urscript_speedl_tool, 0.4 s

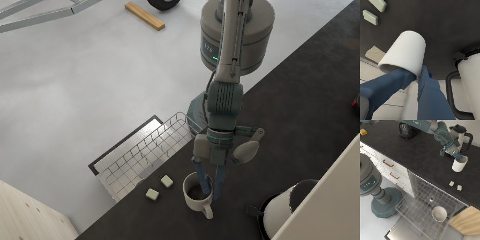R 48 663 211, -12 75 -65, 99 0 -17, 5. Camera 1738, -5 83 55, 100 6 0

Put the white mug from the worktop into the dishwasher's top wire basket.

speedl(in_tool([-0.002, 0.001, -0.003, 0.00, 0.00, 0.00]), a=5)
rq_move(255)
